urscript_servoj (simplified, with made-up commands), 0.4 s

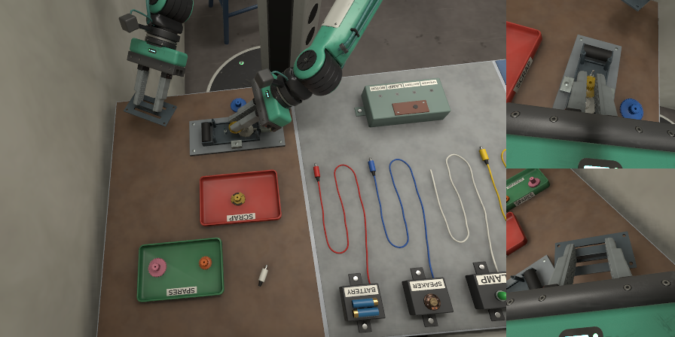R joints -1 9 -49 85 -47 -41 -111, 486 -4 94, 82 14 -56, 16 -99 -1, 39. L joints -19 8 -2 88 67 -41 97, 414 171 55, 57 -59 -58, -72 -69 -1, 11. Torso joints 930. Base. Camera 679 434 691, -28 -25 -93, -54 84 -7
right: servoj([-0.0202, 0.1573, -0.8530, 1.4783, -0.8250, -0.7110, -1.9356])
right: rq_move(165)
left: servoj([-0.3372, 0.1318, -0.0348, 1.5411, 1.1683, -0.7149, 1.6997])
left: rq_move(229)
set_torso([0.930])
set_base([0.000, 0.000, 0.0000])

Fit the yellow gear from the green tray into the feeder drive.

right: rq_move(188)
left: servoj([-0.3277, 0.1284, -0.0359, 1.5057, 1.1933, -0.7049, 1.6629])
left: rq_move(237)
set_base([0.000, 0.000, -0.0003])
